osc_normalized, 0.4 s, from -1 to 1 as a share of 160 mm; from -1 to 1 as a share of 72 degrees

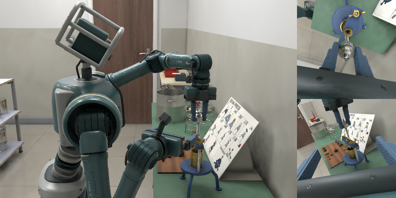R 301 -278 324, 60 79 -7, 80 -61 -3, 110. L 440 -80 302, 0 0 -100, 100 0 0, 30. Base. Camera 88 -1098 655, 15 96 -26, 99 -15 0

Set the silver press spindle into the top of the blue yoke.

[0.000, 0.000, 0.000, 0.000, 0.000, 0.000, -1.00, 0.002, 0.016, -0.016, 0.000, 0.000, 0.000, 1.00, 0.000, 0.000, 0.000]
